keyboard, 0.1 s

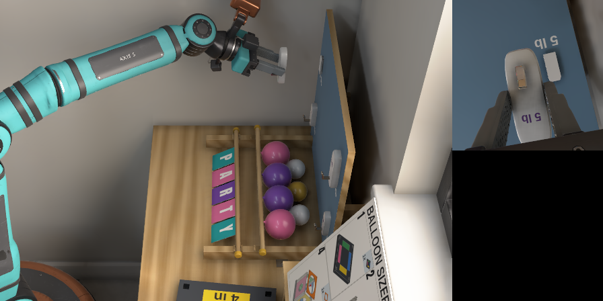R 138 1213 1417, 90 43 3, -2 -1 100, 36. Camera 2358, 1 73 68, 100 -1 0

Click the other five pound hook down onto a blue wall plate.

> d1 x36
